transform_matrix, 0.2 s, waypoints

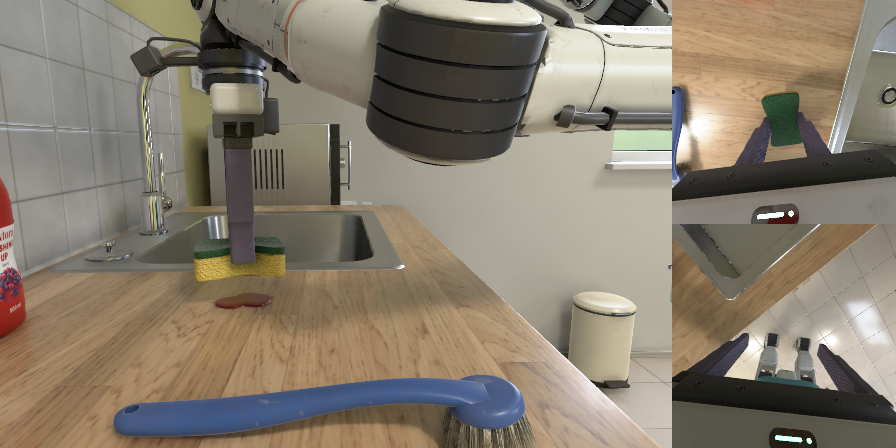R 367 68 1104, 0 0 -100, 0 -100 0, 128. L 469 481 974, 0 0 -100, 86 -50 0, 47. Camera 50 750 1085, 70 -70 -18, -71 -71 -1
right matrix: 1.000 0.000 0.000 0.367 0.000 -1.000 0.001 0.068 0.000 -0.001 -1.000 1.104; gripper: 0.128
left matrix: 0.504 0.864 -0.002 0.469 0.864 -0.504 0.003 0.481 0.001 -0.003 -1.000 0.974; gripper: 0.047

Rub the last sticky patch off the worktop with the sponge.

left matrix: 0.504 0.864 -0.003 0.469 0.864 -0.504 0.003 0.481 0.001 -0.004 -1.000 0.958; gripper: 0.046
